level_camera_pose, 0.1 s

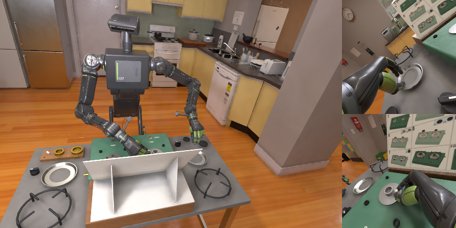R -50 710 800, 72 62 31, 42 -3 -91, 0, tips 15 37 124, 16 56 125, 6 43 69, -10 40 61, -21 40 55. L 228 720 941, 12 90 -41, -24 43 87, 21, tips 15 -29 125, 23 -65 126, 6 -65 125, -10 -40 66, -21 -39 60. Camera 799, 5 50 87, 99 -11 0
R488677450572562531542497409000t500500500i500500500m500500500r500500500l500500500 L557680485512590459476543587021t500500500i500500500m500500500r500500500l500500500

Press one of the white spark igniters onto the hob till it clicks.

R488676450572562531542496409000t502517494i503483493m500500498r500500498l500500499 Li500499500l501500499
